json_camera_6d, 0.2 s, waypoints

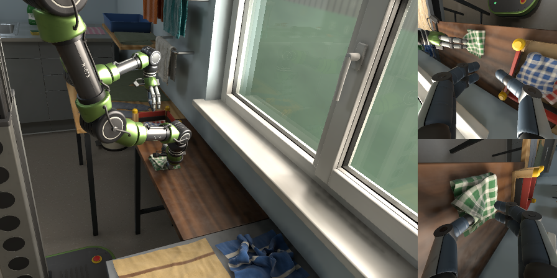R -184 80 1430, -36 15 92, -15 -98 10, 25, tips 0 -21 146, 12 21 146, -12 20 146. L -257 -151 1543, 17 98 -5, -42 12 90, 28, tips 0 23 146, 12 -22 146, -12 -22 147. Base. Camera 822, 10 -87 -48
{"right": {"position": [-0.184, 0.080, 1.430], "rotation": [-0.920, 0.103, -0.379, -0.150, -0.984, 0.097], "gripper": 0.025, "thumb": [0.000, -0.021, 0.146], "index": [0.012, 0.021, 0.146], "middle": [-0.012, 0.020, 0.146]}, "left": {"position": [-0.257, -0.151, 1.543], "rotation": [-0.892, 0.134, -0.431, -0.418, 0.116, 0.901], "gripper": 0.028, "thumb": [0.000, 0.023, 0.146], "index": [0.012, -0.022, 0.146], "middle": [-0.012, -0.022, 0.147]}, "base": [0.000, 0.000, 0.000]}

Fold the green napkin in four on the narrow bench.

{"right": {"position": [-0.180, 0.084, 1.422], "rotation": [-0.920, 0.104, -0.378, -0.147, -0.985, 0.086], "gripper": 0.024, "thumb": [0.000, -0.022, 0.145], "index": [0.012, 0.020, 0.146], "middle": [-0.012, 0.020, 0.146]}, "left": {"position": [-0.257, -0.151, 1.543], "rotation": [-0.892, 0.134, -0.432, -0.418, 0.116, 0.901], "gripper": 0.028, "thumb": [0.000, 0.023, 0.146], "index": [0.012, -0.022, 0.146], "middle": [-0.012, -0.022, 0.147]}, "base": [0.000, 0.000, 0.000]}
